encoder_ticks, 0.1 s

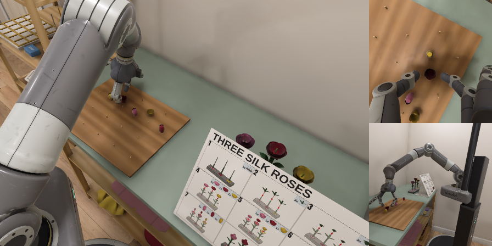R joints -33 52 31 84 -31 56 0, 397 547 59, -15 15 -98, 65 76 1, 49, tips 0 -38 176, 30 121 160, 0 35 178, -30 125 157. Torso joints 766. Camera 268 -271 764, 31 60 -74, 91 -42 3
1678,2641,2406,3008,1690,2680,2044,49,0,-38,176,30,121,160,0,35,178,-30,125,157,766

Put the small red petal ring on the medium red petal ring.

1675,2653,2401,3010,1690,2663,2051,41,0,-34,176,30,124,157,0,30,178,-30,124,157,766
